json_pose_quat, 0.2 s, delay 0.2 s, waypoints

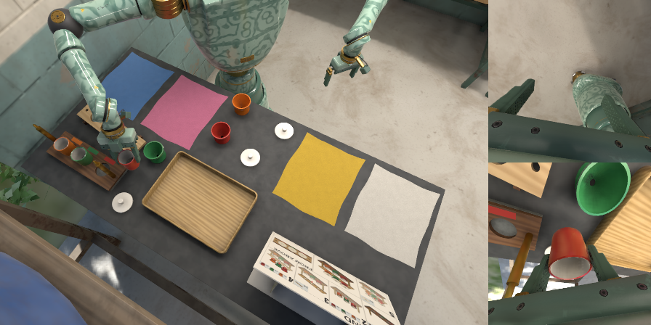R 411 -551 131, 36 -11 -93, 29 96 0, 59. L 343 332 85, 0 0 -100, 0 -100 0, 110. Base. Camera 935 -290 1035, -37 12 -92, 35 93 -2
{"right": {"position": [0.411, -0.551, 0.131], "rotation": [0.189, 0.142, 0.971, -0.028], "gripper": 0.059}, "left": {"position": [0.343, 0.332, 0.085], "rotation": [0.000, 1.000, 0.001, -0.001], "gripper": 0.110}, "base": [0.000, 0.000, 0.000]}

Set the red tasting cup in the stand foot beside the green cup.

{"right": {"position": [0.356, -0.574, 0.151], "rotation": [0.190, 0.110, 0.975, -0.022], "gripper": 0.056}, "left": {"position": [0.343, 0.333, 0.085]}}
